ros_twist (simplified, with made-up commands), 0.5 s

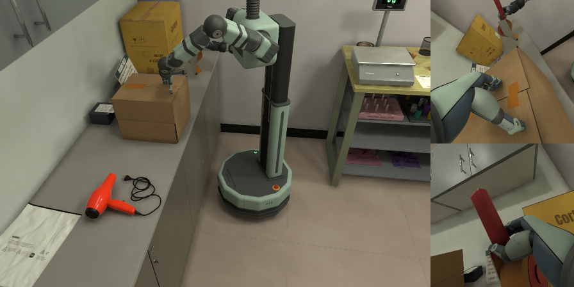R 246 -416 1045, 76 65 -3, 52 -58 62, 15, tips 16 24 104, 18 54 105, 5 50 105, -10 45 101. L 506 57 1063, 0 -3 -100, 4 100 -3, 81, tips 12 9 102, 18 -89 104, 3 -89 105, -11 -90 102. Base. Camera 653 1513 1895, -19 -74 -64, -96 28 -4

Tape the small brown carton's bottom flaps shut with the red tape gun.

right_twist: {linear: {x: 0.135, y: 0.082, z: 0.173}, angular: {x: -0.02, y: 0.12, z: 0.33}}
right_gripper: {position: 0.000}
right_thumb: {thumb_x: 0.000, thumb_y: 0.000, thumb_z: 0.000}
right_index: {index_x: 0.000, index_y: 0.000, index_z: 0.000}
right_middle: {middle_x: 0.000, middle_y: 0.000, middle_z: 0.000}
right_ring: {ring_x: 0.001, ring_y: 0.003, ring_z: 0.002}
left_twist: {linear: {x: 0.001, y: 0.000, z: 0.000}, angular: {x: 0.00, y: 0.00, z: 0.00}}
left_gripper: {position: 0.071}
left_thumb: {thumb_x: 0.000, thumb_y: 0.000, thumb_z: 0.000}
left_index: {index_x: 0.000, index_y: 0.000, index_z: 0.000}
left_middle: {middle_x: 0.000, middle_y: -0.003, middle_z: 0.001}
left_ring: {ring_x: 0.000, ring_y: 0.000, ring_z: 0.000}
cmd_vel: {linear: {x: 0.000, y: 0.000}, angular: {z: 0.000}}
